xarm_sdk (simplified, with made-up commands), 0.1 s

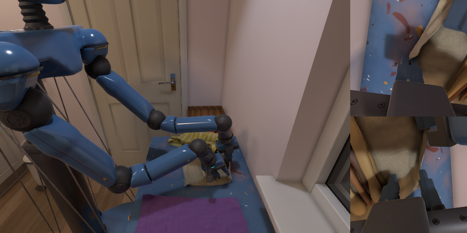R 648 10 851, 52 19 -83, 85 -2 53, 36. L 693 98 860, 20 3 -98, -96 -17 -21, 2. Base. Camera 494 -612 1504, -7 87 -48, 100 6 -5
right.set_servo_cartesian([647.8, 9.7, 851.4, 147.6, -10.1, 95.0])
right.set_gripper_position(323)
left.set_servo_cartesian([692.5, 97.8, 859.6, -168.0, -0.1, -79.9])
left.set_gripper_position(17)
base.move(0.0, 0.0, 0.0)

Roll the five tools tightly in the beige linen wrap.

right.set_servo_cartesian([654.5, 9.7, 851.9, 147.1, -10.1, 94.6])
left.set_servo_cartesian([692.5, 97.7, 859.2, -168.1, -0.1, -79.9])
left.set_gripper_position(26)
